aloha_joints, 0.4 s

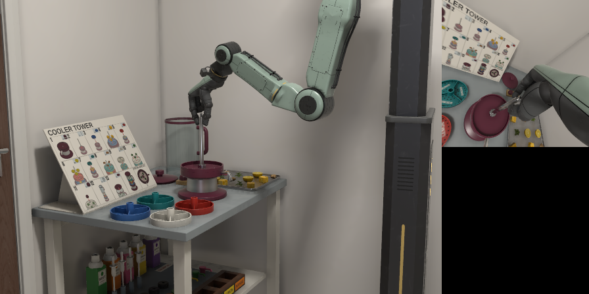R joints 11 7 116 -10 -87 14, 584 -119 269, -1 -1 -100, 88 -47 0, 8, tips 18 37 148, 21 75 150, 8 53 78, -13 51 70. Torso joints 832. Camera -238 1842 548, 35 -92 -17, -93 -36 -1
[0.199, 0.121, 2.017, -0.176, -1.518, 0.237, 0.07, 0.018, 0.037, 0.148, 0.021, 0.075, 0.150, 0.008, 0.053, 0.078, -0.013, 0.051, 0.070, 0.832]

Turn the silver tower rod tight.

[0.376, 0.161, 1.961, 0.278, -1.538, -0.392, 0.06, 0.019, 0.037, 0.148, 0.020, 0.075, 0.150, 0.008, 0.053, 0.087, -0.013, 0.049, 0.080, 0.832]
